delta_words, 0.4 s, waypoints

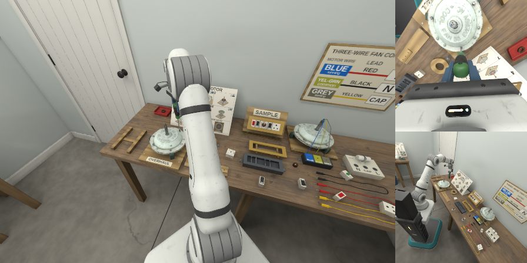R -114 482 713, 0 100 1, -61 -1 80, 31. Base. Head -35 43. Camera 706, 0 68 74, 100 0 0

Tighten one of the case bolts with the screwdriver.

R left 1 down 7 away 1 cw 28 close 9 B500500500
